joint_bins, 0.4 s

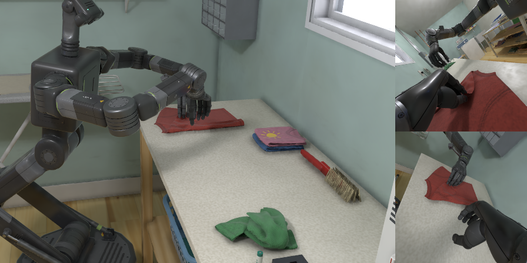R joints 99 33 -79 90 109 -69 -27, 505 -44 973, 0 0 -100, 13 99 0, 37, tips 15 21 125, 21 73 125, 4 73 125, -13 73 122, -28 76 110. L joints 66 70 -66 105 141 -54 -75, 426 191 890, 4 -48 -88, -8 87 -48, 0, tips 15 -39 126, 21 -52 126, 4 -49 127, -13 -47 122, -28 -49 109. Torso joints 214. Base. Camera 677 -1661 1638, -9 91 -40, 99 11 3

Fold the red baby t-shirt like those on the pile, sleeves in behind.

128 128 128 128 128 128 128 98 128 128 128 128 128 128 128 128 128 128 128 128 128 128 128 107 125 140 112 164 113 87 0 128 128 128 128 128 128 128 128 128 128 128 128 128 128 128 128 128 128 128
